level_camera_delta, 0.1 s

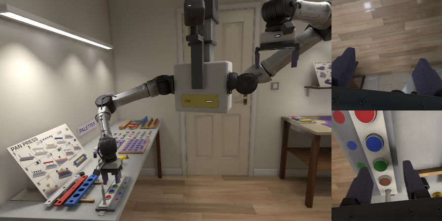R -290 493 823, 0 100 0, -100 0 9, 51. L 366 -14 631, 0 100 0, -90 0 44, 94. Base. Camera 1333, -1 19 98, 100 5 0

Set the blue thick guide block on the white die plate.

R462470503500500500500 L500500500 B500500500
